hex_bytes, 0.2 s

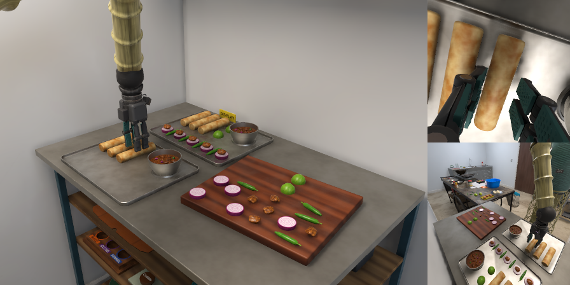R -259 584 1220, 0 100 0, 70 0 -72, 42. Base. Camera 639, 0 43 90, 100 0 0

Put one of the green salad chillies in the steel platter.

8429576E480E80077CAE5800800800
